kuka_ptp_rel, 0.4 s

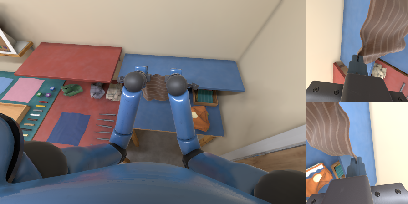R joints -28 14 125 -22 -91 -71, 574 -51 1241, 78 -2 -62, 62 -1 78, 2. L joints -18 11 129 -13 -90 -80, 574 104 1241, 78 -3 -63, -63 2 -78, 2. Torso joints 844. Base. Camera 98 7 1755, 51 6 -86, 11 -99 0

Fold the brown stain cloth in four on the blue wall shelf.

R: PTP_REL {A1 2.84, A2 5.41, A3 -7.93, A4 1.95, A5 2.67, A6 -0.72}
R: GRIP(0.0)
L: PTP_REL {A1 2.40, A2 5.74, A3 -7.92, A4 2.33, A5 2.09, A6 -1.31}
L: GRIP(0.0)
